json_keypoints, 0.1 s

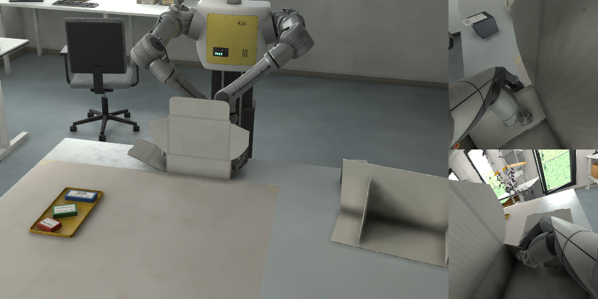R 591 -188 54, 84 0 -55, -3 -100 -4, 0, tips 18 44 133, 24 57 135, 7 57 135, -11 56 131. L 622 30 54, 31 -37 -88, -23 -92 31, 48, tips 13 -19 134, 25 -84 136, 7 -84 135, -11 -84 131. Base. Camera 2405 126 975, -90 -6 -44, -8 100 3
{"right": {"points": [491.1, -187.6, 120.1, 591.7, -178.0, 54.5, 591.0, -198.0, 53.6], "thumb": [17.6, 43.9, 133.0], "index": [23.6, 57.3, 135.2], "middle": [6.6, 57.4, 134.9], "ring": [-11.3, 56.2, 131.3]}, "left": {"points": [585.1, 74.6, 158.8, 614.5, -1.5, 64.4, 630.1, 61.6, 43.2], "thumb": [13.5, -19.2, 133.8], "index": [24.7, -83.6, 135.7], "middle": [7.0, -83.9, 135.1], "ring": [-11.2, -84.2, 131.4]}, "base": [0.0, 0.0, 0.000]}

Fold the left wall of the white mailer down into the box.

{"right": {"points": [490.3, -187.6, 111.2, 592.3, -178.0, 47.9, 591.7, -198.0, 47.0], "thumb": [21.0, 73.8, 118.0], "index": [21.5, 38.6, 126.3], "middle": [6.3, 48.1, 130.1], "ring": [-11.1, 51.2, 129.0]}, "left": {"points": [584.2, 72.6, 151.1, 615.7, 7.4, 52.0, 626.9, 54.9, 37.4], "thumb": [12.4, -23.9, 133.2], "index": [24.1, -79.9, 135.5], "middle": [6.9, -82.5, 134.9], "ring": [-11.2, -83.8, 131.4]}, "base": [-0.1, 0.0, 0.000]}
